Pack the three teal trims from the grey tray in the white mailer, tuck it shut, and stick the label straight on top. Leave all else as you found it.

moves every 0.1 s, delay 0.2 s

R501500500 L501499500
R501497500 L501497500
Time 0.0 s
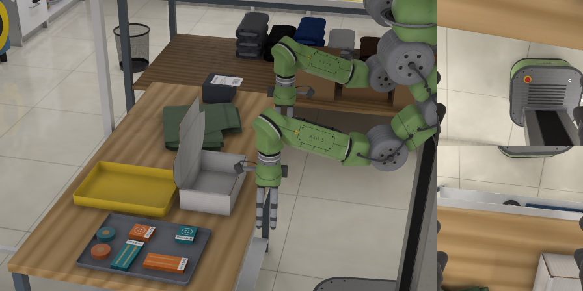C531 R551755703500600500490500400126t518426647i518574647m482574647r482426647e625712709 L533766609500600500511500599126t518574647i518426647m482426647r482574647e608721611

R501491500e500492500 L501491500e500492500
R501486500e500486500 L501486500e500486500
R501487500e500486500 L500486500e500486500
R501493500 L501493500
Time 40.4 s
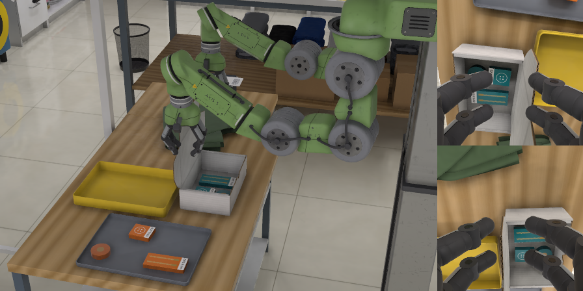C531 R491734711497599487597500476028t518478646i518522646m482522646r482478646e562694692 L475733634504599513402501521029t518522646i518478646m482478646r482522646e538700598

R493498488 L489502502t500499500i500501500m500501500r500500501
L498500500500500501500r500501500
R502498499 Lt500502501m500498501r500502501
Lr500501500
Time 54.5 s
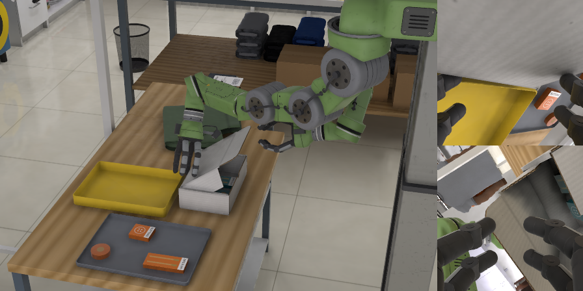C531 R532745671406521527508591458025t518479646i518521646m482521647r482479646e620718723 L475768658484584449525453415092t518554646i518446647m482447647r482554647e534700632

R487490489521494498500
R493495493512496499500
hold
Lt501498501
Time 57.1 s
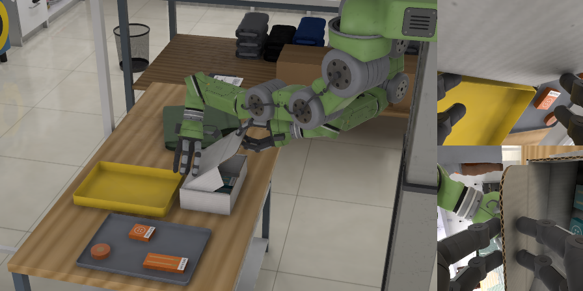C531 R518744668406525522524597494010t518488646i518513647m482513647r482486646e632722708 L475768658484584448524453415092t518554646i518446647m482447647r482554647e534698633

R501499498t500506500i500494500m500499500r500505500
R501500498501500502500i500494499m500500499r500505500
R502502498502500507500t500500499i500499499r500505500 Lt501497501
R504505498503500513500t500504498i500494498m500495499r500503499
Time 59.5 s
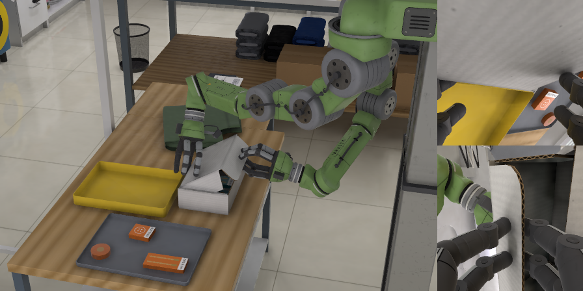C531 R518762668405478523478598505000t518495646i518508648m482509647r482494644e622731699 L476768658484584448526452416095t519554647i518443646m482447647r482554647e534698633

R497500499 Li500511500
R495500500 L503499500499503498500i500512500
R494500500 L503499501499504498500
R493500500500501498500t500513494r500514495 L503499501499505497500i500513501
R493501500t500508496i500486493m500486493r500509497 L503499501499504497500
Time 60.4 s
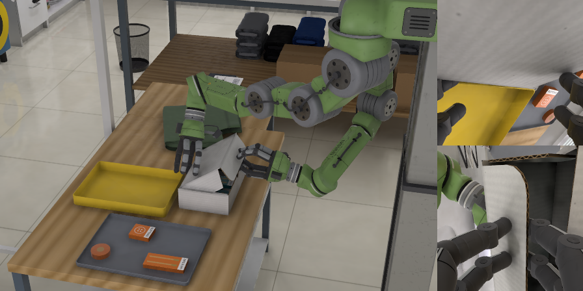C531 R517762668405480523480598505002t518494646i518512649m482512649r482493644e622731698 L476768659484583446524450417093t519554647i518445647m482447647r482554647e533697635

R500502500497501489500i500498499m500498499 L502499499i500512500
R500502499497500486500t500496500i500503499m500502499r500497501
R500503499496500483500t500489500i500509497m500508498r500488502
R500503499496500481500t500495499i500503496m500502497r500493502
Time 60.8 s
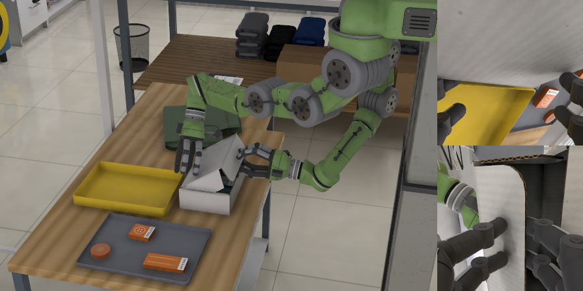C531 R517763668403494524494600501010t518489647i518515649m482515649r482488644e624730702 L476768659484583446523450416092t519554647i518446647m482447647r482554647e533697635

R500502499495500481500t500492499i500506497m500505497r500489502 L501499499501501499500
R501502498495500481500t500496500i500503500m500503500r500491502
R502501498495500480500t500493501i500506501m500507501r500488501 L501498499i500507500
R501501498496500480500r500491501 Li500506500
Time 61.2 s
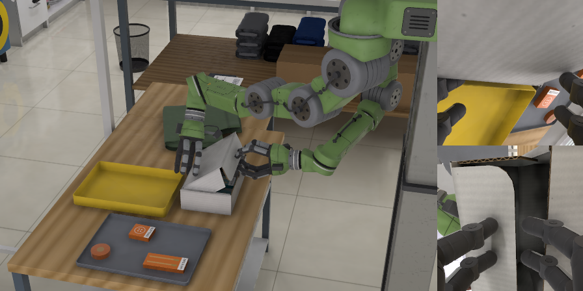C531 R517765669405520524520598495026t518479646i518521646m482520646r482475646e628726705 L476768659484583447523450416088t519554647i518450647m482447647r482554647e534697634

R500501498496500481500r500494500 Li500505500
R499500498495500482500 L500499499501500500500i500504500
R497500499495500483500r500501501
R496499499496499484500r500503501 Li500503500
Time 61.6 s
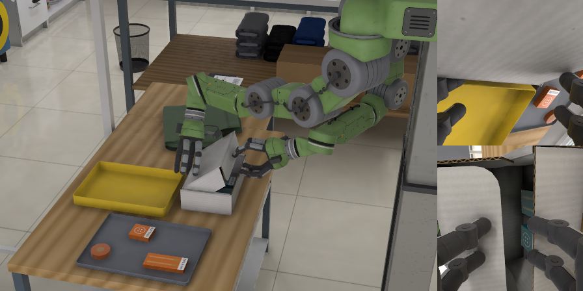C531 R518767668414546522544589489033t518475647i518524646m482525647r482465646e631724702 L475768659484583447523451416088t519554647i518450647m482447647r482554647e533697634

R496499499497499486500r500504501 Li500502500
R495498499497500488500r500503501
R495497499497500490500 L501499499501500499500i500501500
R496498498498499492500r500500501 L502499499502500500500i500501500
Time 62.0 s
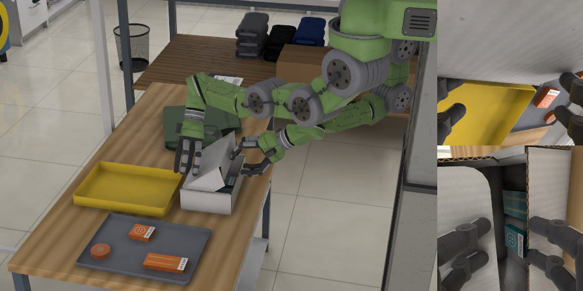C531 R517767669424563519561578485034t518475647i518525646m482525647r482472646e631725695 L475768659484583447524451416089t519554647i518449647m482447647r482554647e533697634

R499501498499499494500 L502500498503499500500i500500499
R501504497499500496500r500497501 L503500498504497501500
R503507497499500497500 L503502497505496502500
R504508497r500496501 L504503497506496502500i500499501
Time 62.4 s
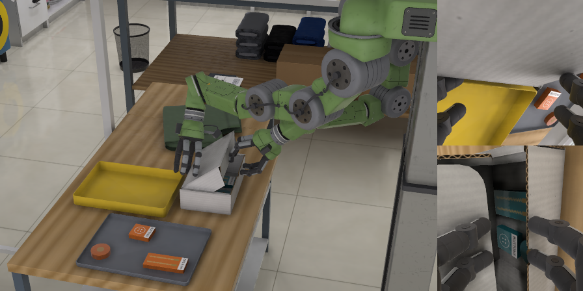C531 R516768669430569518567572483034t518475647i518525646m482525647r482474647e629725692 L475768659484585449526454415090t518554647i518448646m482447647r482554647e534698633

R505508497r500495501 L504504496507495502500t500499500i500499501
R505508496 L504505496508495503500i500499501
R504507496 L504505496508495503500i500499500
R502506497r500494501 L503506496508495502500t502497500
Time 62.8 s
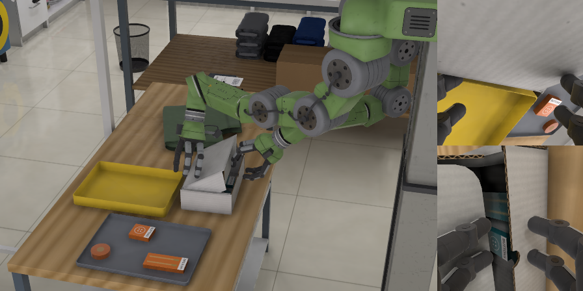C531 R519773668431570518568571483034t518475647i518525646m482525647r482474647e630725693 L476768658484588456533463413093t517556646i518447647m482447647r482554647e536702628

R501504497 L503506496508496502500t502496500
R501501497r500493500 L502506496507497502500t503495500i500499500
L502506497505498501500
Rr500492500 Lt503494501
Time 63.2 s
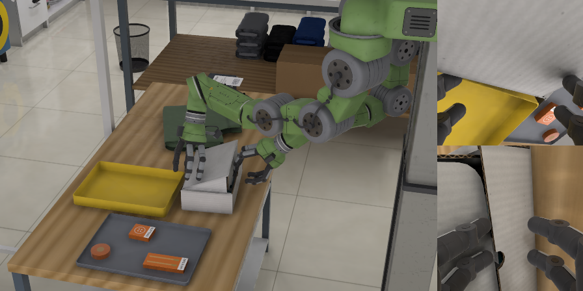C531 R520776668431571518568571483034t518475647i518525646m482525647r482475647e630725693 L477769658484592463537471412095t517557646i518446647m482447647r482554647e538705624

R498497497r500491501 Lt503494501
Lt503493501
Rr500490502 L503505498502498501500i500500499
L502506496503494501500
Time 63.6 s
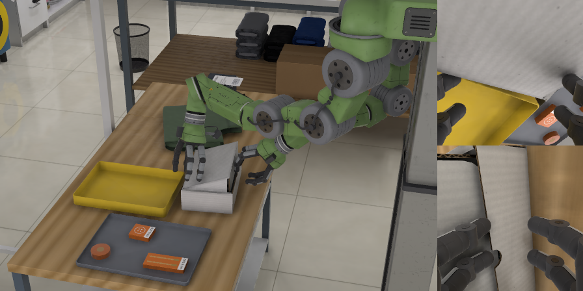C531 R520776668431571518568571483034t518475647i518525646m482525647r482475646e630725694 L476769657484592464537471412095t518556646i518446647m482447647r482554647e538705624

R500496497r500489502 L501506495504491501500t502492502
R505493496r500490501 L501507493506490502500i500501500
R510488497500498500500 L502507493507490502500
R513483500500495501500 L503506495507493502500
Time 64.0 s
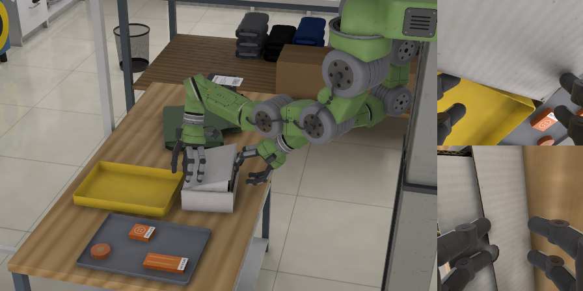C531 R521775668431571518568571483034t518475647i518525646m482525647r482472647e631725694 L476770656487593465545474415092t519553647i518445646m482447647r482554647e538705622

R513481503500493502500r500501500 L502504497508496501500
R512481505500493503500r500508499 L502504498507498501500t501498500
R509484504500494503500r500509499 L502504498507498500500t501499500
R504491502r500507499 L502506498507498500500t500500499
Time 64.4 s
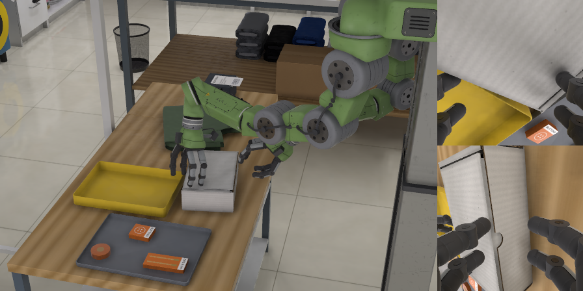C531 R526768669429569512568572489034t518475647i518525646m482525647r482468647e638720698 L476771655489595473551482416089t520551647i518446646m482447647r482554647e539707618

L501505498507498500500
R500499499500499500500r500502500 L501505497506498500500t500501500
L502506497505499500500
hold
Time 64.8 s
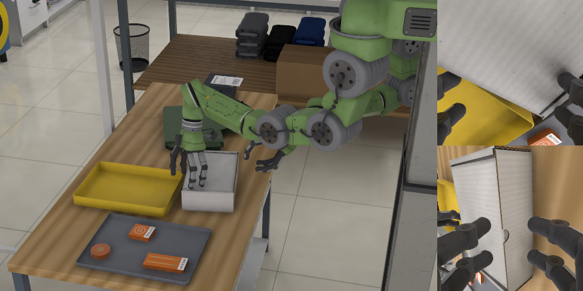C531 R527766670427568510567573491034t518475647i518525646m482525647r482475646e641719697 L477771655490598480553488416091t519552646i518446646m482447647r482554647e540708615

R500500499 L501503497
L499495496t500501501
R499496501t500501500m500499500 L496485492
R496488504t500505499i500494499m500494499r500506499 L492475485502502501500
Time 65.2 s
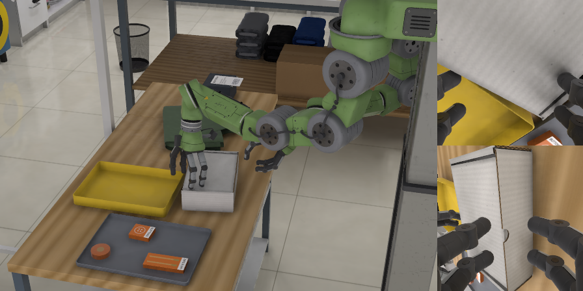C531 R527766670427568509567573491034t518475647i518525646m482525647r482475646e641719697 L477771654491598482553489416091t519552647i518446646m482447647r482554647e540709615

R491481509501501500500t500502500i500499500m500499500r500501500 L492475473502506500500t500498500i500503501m500502500r500497500e502502484
R483476515501502501500t500504500i500496500m500496500r500504500 L493482457502511498500t500496500i500507501m500505500r500496500e505510476
R475477520501504503500t500504499i500495499m500494499r500505499 L494489446502515497500t500500499i500502501m500500499r500500499e506512470
R467484524501507505500t500501500i500500501m500499500r500500501e479515473 L493492442503516496500t500497500i500503500m500503500r500496500
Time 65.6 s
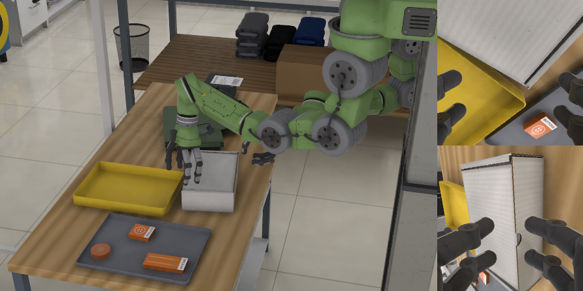C531 R522759674427568510567574490028t518478647i518522646m482522646r482478646e641719690 L473762644490598485545491411087t519551647i518449647m482449647r482552647e541710608

R465491525501508505500t500502500i500498500m500498500r500502500 L493492442503516496500i500505500m500505500r500495500
R471494521501506504500t500506498i500491497m500491497r500509497 L494492443502515496500t500501500i500500499m500501500r500499500
R481496514501504503500t500501500i500498500m500499500r500502500 L494491444502515496500t500497500i500504500m500505500r500496500
R492499506t500498501i500502501m500503501r500498501 L494491443502516496500i500505500m500505500r500495500
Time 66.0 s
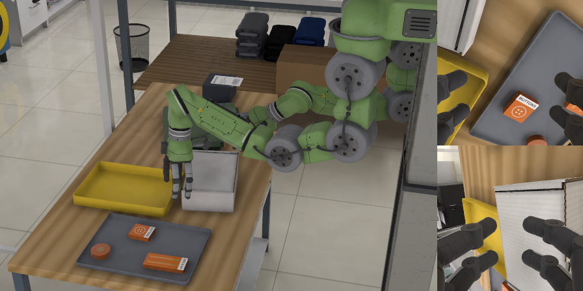C531 R508754684424563518561578485019t518482646i518517646m482517646r482482646e632725681 L470758619493599492523494403081t519550647i518453647m482452647r482548647e544714595

R499499501501501501500m500505502 L494491443502516496500t500492500i500505500
L494491444502515497500t500497500i500505500m500505500r500495500
L495492449502514497500t500494500i500505500m500505500r500495500
R501500500 L496494460502511497500i500505500m500505500r500495500
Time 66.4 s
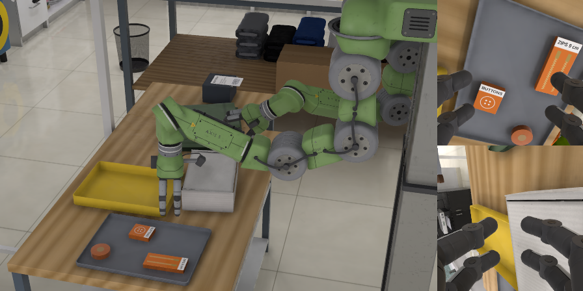C531 R506753686424562520560579485022t518481647i518519646m482519647r482481647e630725680 L468755595497600498499498400071t519544647i518457647m482457647r482544647e543713586

L497496473501507498500t500496500i500504500m500504500r500495500
L499498488r500497500
L501499497499501500500t500494499i500509499m500509499r500491499
L502499501t500499500i500501500m500501500r500499500
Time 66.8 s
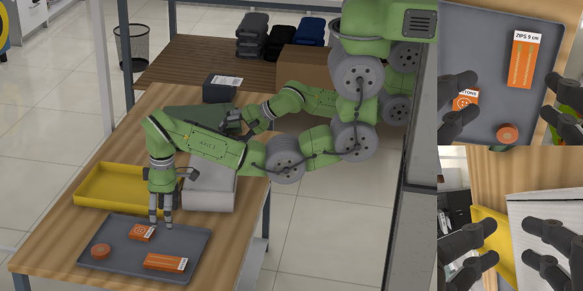C531 R506753686424562520560579485022t518481647i518519647m482519647r482481647e630725680 L466753583500600501488501401062t519539647i518462647m482462647r482538647e540711582

Lt500499500
hold
Li500498500
L501500500
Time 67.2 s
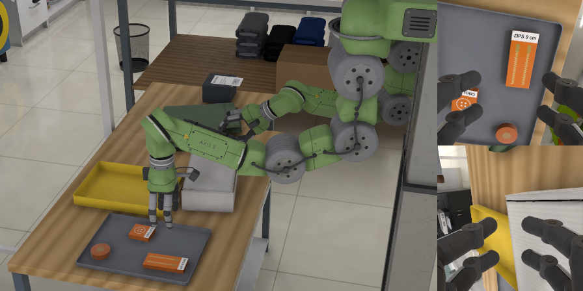C531 R506753686424562520560579485022t518481647i518519647m482519647r482481647e630725680 L466753583500600500487500401058t519537647i518464647m482464647r482537647e540711582

R501500501
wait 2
R501499500
hold
B499497500
B500492500
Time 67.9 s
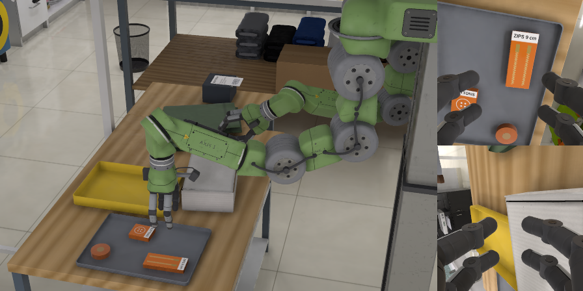C531 R506753686424562520560579485022t518481647i518519647m482519647r482481647e630725680 L466753583500600500488500401058t519537647i518463647m482463647r482537647e540712582

B500484500
B500476500
B500469501
B501463501
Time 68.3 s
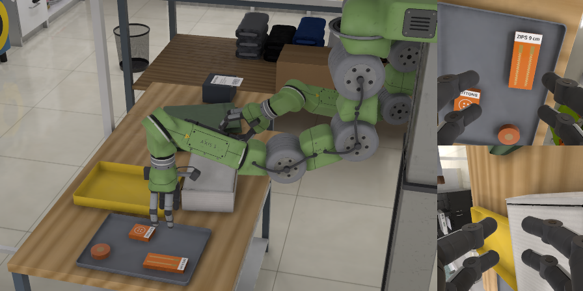C531 R507753689424562520560579485022t518481647i518519647m482519647r482481647e632725686 L467754587500600500488500401058t519537647i518463647m482463647r482537647e542711588

B501457501
B501451500
B501446501
B501442501
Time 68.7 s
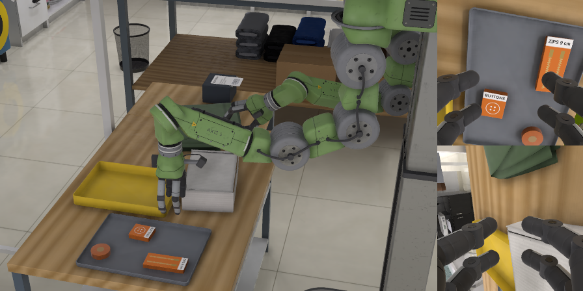C531 R511753706424562520560579485022t518481647i518519647m482519647r482481647e636725703 L471753603500600500488500401058t519537647i518463647m482463647r482537647e546712605

B501439501
B501436501
B501434501
B501432501
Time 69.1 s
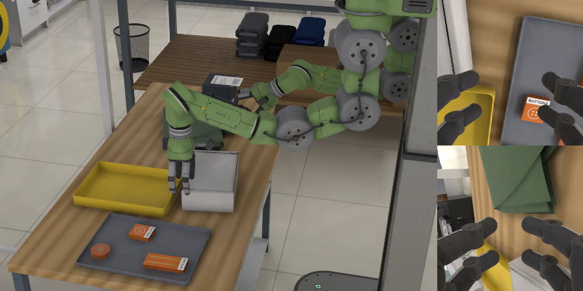C531 R516753731424562520560579485022t518481647i518519647m482519647r482481647e641725729 L477753627500600500488500401058t519537647i518463647m482463647r482537647e552712630

B501432501
B501432501
B501432501
B502434501
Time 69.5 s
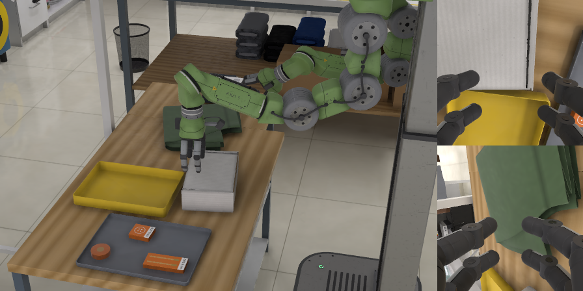C531 R523753759424562519560579485022t518481647i518519647m482519647r482481647e647725757 L484753655500600500488500401058t519537647i518463647m482463647r482537647e559712659

B502437501
B501441501
B500445501
B501450501
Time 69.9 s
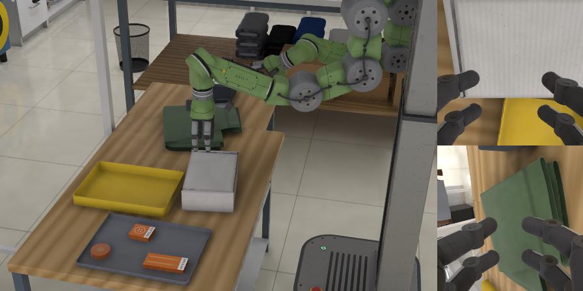C531 R528754786424562519560579485022t518481647i518519647m482519647r482481647e653725784 L490753683500600500489500401058t519537647i518463647m482463647r482537647e565712685

B501455500
B501461500
B500468500
B500475501
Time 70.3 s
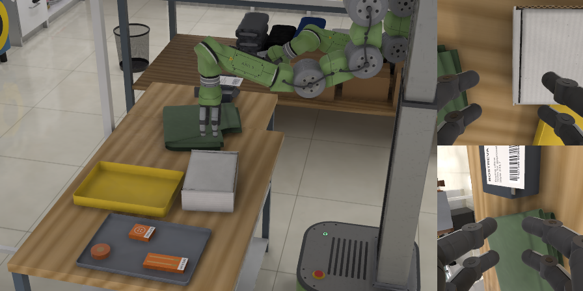C531 R533753806424562519560579485022t518481647i518519647m482519647r482481647e657725803 L495753703500600499489500401058t519537647i518463647m482463647r482537647e569712704

B500482501
B500488500
hold
hold
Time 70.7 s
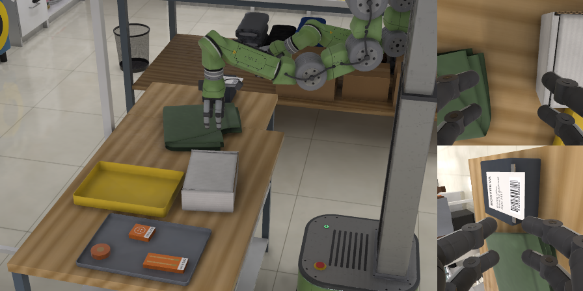C531 R535754816423562519560579486022t518481647i518519647m482519647r482481647e659725811 L497753712500600499489499401058t519537647i518463647m482463647r482537647e571712712

hold
hold
hold
hold
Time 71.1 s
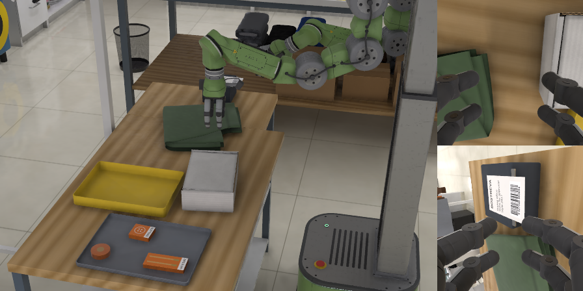C531 R535753816424562519560579486022t518481647i518519647m482519647r482481647e659725811 L497753712500600500489500401058t519537647i518463647m482463647r482537647e571712712

R501501502500500501500 Li500501500m500501500r500499500
R499510504501500505500 Lt500498500i500503500m500503500r500497500
R497521507502500510500 Lt500494499i500508499m500508499r500492499
R496528509503500513500 Lt500495500i500504500m500504500r500496500
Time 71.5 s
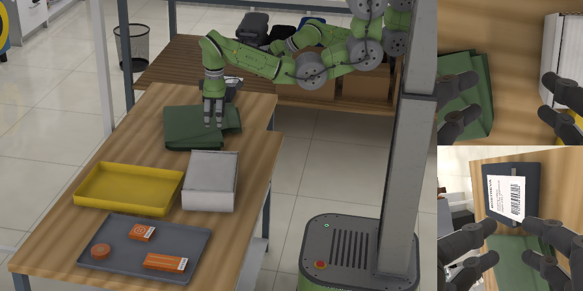C531 R535754816423560519559580486022t518481647i518519647m482519647r482481647e660726811 L497753712500600500489500401058t519537647i518463647m482464647r482537647e571712712

R495531510504500515500t500501500r500501500 Li500504500m500504500r500496500
R494530511504500515500 Lt500494499i500509498m500509498r500491498
R492527510503500514500m500499500 Lt500496500i500504500m500504500r500496500
R489517507501500509500i500499500 Lt500496501i500503501m500503501r500497501
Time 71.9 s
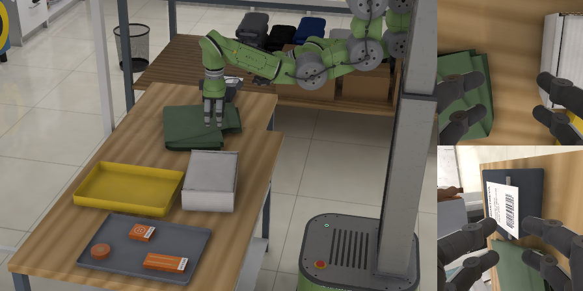C531 R532766820413544522543590490022t518481647i518519647m482519647r482481647e663728810 L497753712500600500489500401047t519532646i518469646m482470646r482531646e571712713

R486508505t500502500i500497500m500497500r500502500 Lt500498500i500502500m500502500r500498500
R485501505500500501500t500504499i500495499m500495499r500505499 Lt500494499i500509498m500509498r500491498
R486499504t500502500i500498500m500498500r500502500 Lt500496500i500504500m500504500r500496500
R488499503t500502499i500498499m500498499r500502499 Lt500496501i500503501m500503501r500497501
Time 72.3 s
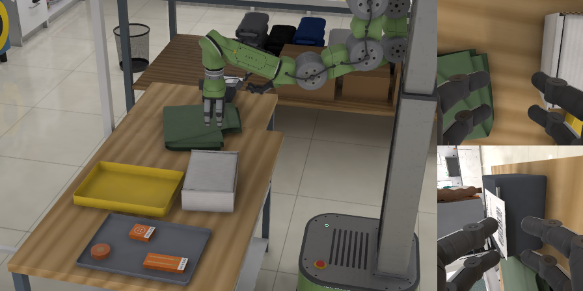C531 R527772823409534522533594491019t518483647i518517646m482517647r482482646e658731808 L497753712500600500489500401036t519526646i518475646m482475646r482525646e571712713

R489499503t500505499i500493498m500493498r500506498 Lt500501500i500499501m500499501r500501501
R494499502t500501500i500499500m500499500r500501500 Lt500496499i500506499m500506499r500494499
Rt500502499i500496499m500496499r500504499 Lt500498500i500501500m500501500r500499500
Rt500499501i500502501m500502501r500498501 Lt500497499i500503499m500503499r500497499
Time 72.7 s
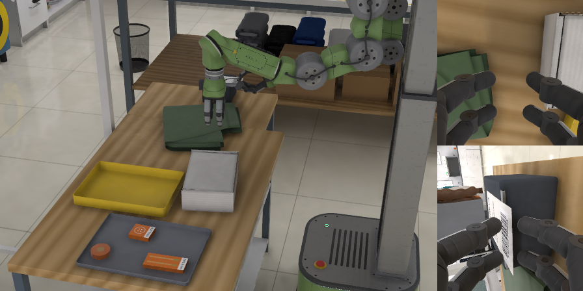C531 R521772825409534522533594491009t518487646i518512645m482512645r482487645e653732808 L497753712500600500489500401028t519523646i518479646m482479646r482521646e571712712

Rt500501500i500498500m500498500r500501500 Lt500500501i500499501m500498501r500502501
Rt500500501i500501501m500500501r500499501
Rt500504501i500497501m500497501r500503501
Rm500497501
Rt500505500i500496500m500496500r500504500
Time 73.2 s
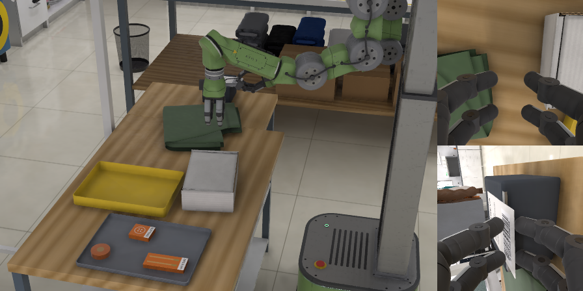C531 R521772825409534522533594491008t518488647i518512646m482511646r482488646e653732808 L497753712500600500489500401025t519520647i518480647m482480647r482520647e571712712

Rt500506500i500495500m500495500r500505500
Ri500495500m500495500r500505500
Rt500500499m500499500r500505500
Rt500504497i500495497m500494497r500503498
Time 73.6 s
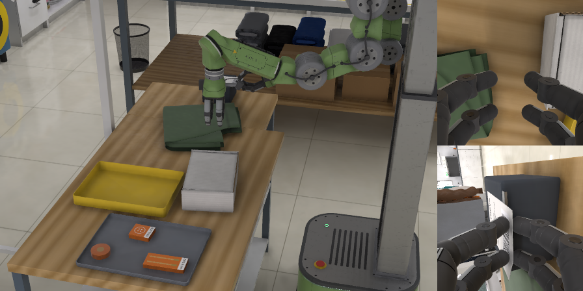C531 R521772825409534522533594491000t518493648i518508647m482508647r482492647e654732808 L497753712500600500489500401025t519520647i518480647m482480647r482520647e571712712

R500500500t500508496i500491495m500490495r500508496
Rt500511496i500488494m500486493r500512494
R501498500 L501499501t500498500i500501500m500501500r500498500
R504493499t500510496 L500499509500501500500t500499500r500499500
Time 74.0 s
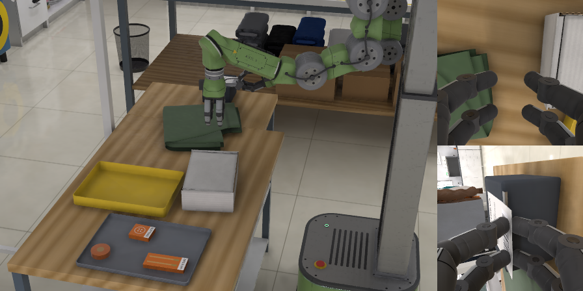C531 R521772825409534522533594492000t518494647i518506646m482506646r482494646e653732808 L497753712500600500489500401025t519520647i518480647m482480647r482520647e571712712

R507487498r500510495 L498500517
R509482498i500488494 L497500523500502500500
R507476499 L497500526
R506473499 L496500528500502501500
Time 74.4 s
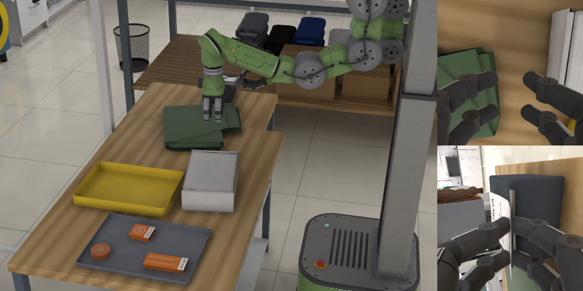C531 R523767824409534522533594491000t518495647i518506646m482506646r482494646e656731808 L496754718501600500487500401023t519519647i518481647m482481647r482519647e570711715

R504470498 L496500528500502501500
R502467495 L496500528501502500500
R500469489 L496500528501502500500
R496480474 L496500527500503500500
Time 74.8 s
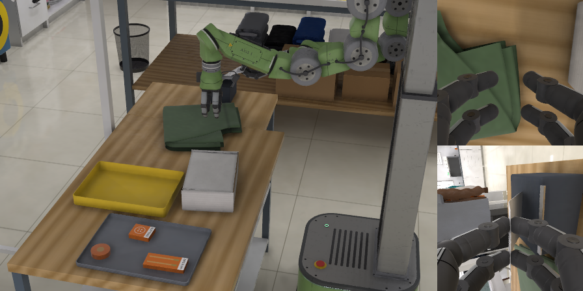C531 R525755823409534522533594491000t518495647i518506646m482505646r482494646e659728808 L494754730500600500484500401023t519519647i518481647m482481647r482519647e567710719

R492491460 L496500527
R490497453 L496500527501502500500
R489499451500499500500 L496500528501502501500
R489500450 L495500527500502501500
